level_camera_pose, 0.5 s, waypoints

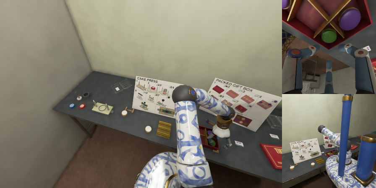R 508 728 243, 17 94 -31, 98 -18 -1, 55, tips 0 -36 146, 32 18 147, -30 17 147. Base. Camera 812, 0 73 68, 100 0 0
R627682311517594469598482499055t500500500i500500500m500500500 B500500500

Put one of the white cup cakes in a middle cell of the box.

R610672315517594469598482499065t500495500i504502500m495503500
